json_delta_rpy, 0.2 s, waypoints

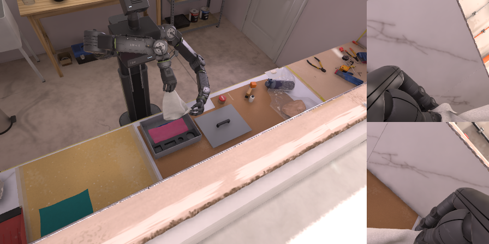R 556 -26 454, 3 -4 -100, 100 -5 3, 0, tips 13 37 105, 20 43 106, 4 41 106, -11 38 102, -23 40 92. L 581 104 228, 5 -99 14, -100 -5 -1, 0, tips 12 -32 105, 19 -42 106, 3 -41 106, -11 -38 102, -23 -40 92. Base. Camera 1190 -386 1248, -46 33 -83, 50 86 7

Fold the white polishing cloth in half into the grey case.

{"right": {"position": {"x": -5.2, "y": 2.9, "z": 1.4}, "rotation": {"roll": 0.0, "pitch": -1.4, "yaw": -3.5}, "thumb": {"thumb_x": 1.3, "thumb_y": 14.3, "thumb_z": -5.4}, "index": {"index_x": -2.2, "index_y": -8.8, "index_z": -3.5}, "middle": {"middle_x": 0.2, "middle_y": -4.6, "middle_z": -2.7}, "ring": {"ring_x": 0.0, "ring_y": -0.1, "ring_z": 0.0}, "little": {"little_x": -0.3, "little_y": 0.3, "little_z": 0.4}}, "left": {"position": {"x": 18.2, "y": -13.2, "z": -2.5}, "rotation": {"roll": -1.5, "pitch": 0.1, "yaw": -0.5}, "thumb": {"thumb_x": 2.1, "thumb_y": -14.2, "thumb_z": -4.8}, "index": {"index_x": -1.6, "index_y": 7.9, "index_z": -2.8}, "middle": {"middle_x": 0.5, "middle_y": 3.7, "middle_z": -1.9}, "ring": {"ring_x": 0.0, "ring_y": -0.4, "ring_z": -0.4}, "little": {"little_x": 0.0, "little_y": -0.4, "little_z": 0.0}}}
